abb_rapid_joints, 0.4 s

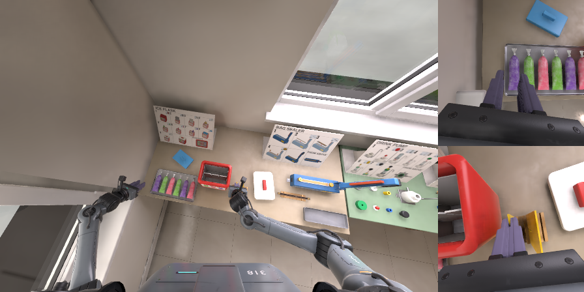R joints 3 28 -74 96 37 -63 -130, 311 -104 178, 45 -7 -89, -15 -99 0, 2. L joints -24 24 25 82 -49 -22 -170, 322 469 180, 50 -18 -85, -34 -94 0, 26. Torso joints 687. Base. Head 0 69. Camera 216 0 1075, 36 0 -93, 0 -100 0
T_ROB_R: MoveAbsJ [3.4,27.6,-73.8,96.3,37.3,-62.7,-130.0], vmax, fine, tool0;
T_ROB_R: g_MoveTo 1.9;
T_ROB_L: MoveAbsJ [-24.3,23.8,25.5,82.1,-48.9,-21.5,-170.2], vmax, fine, tool0;
T_ROB_L: g_MoveTo 25.8;
Set_torso [687.4];
Set_base [0.0,0.0,0.0];
Set_head [0.1,68.7];

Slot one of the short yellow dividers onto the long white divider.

T_ROB_R: MoveAbsJ [15.4,31.3,-86.8,110.3,52.8,-77.6,-136.4], vmax, fine, tool0;
T_ROB_R: g_MoveTo 0.1;
Set_base [0.1,-0.1,0.0];
